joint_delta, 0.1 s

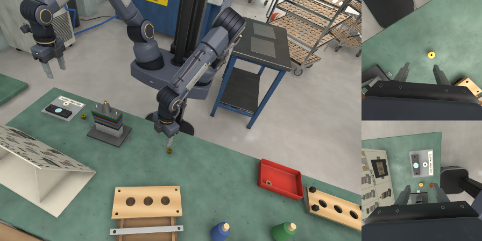R joints 13 24 1 83 -21 70 -96, 489 -369 1032, 0 0 -100, -100 0 0, 60. L joints -12 48 -2 89 -24 50 -4, 517 121 889, 0 0 -100, 52 86 0, 62. Torso joints 535. Base. Camera 1032 253 1576, -68 -10 -73, -31 94 16

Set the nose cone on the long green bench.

L466497537465491561441500 B500500500
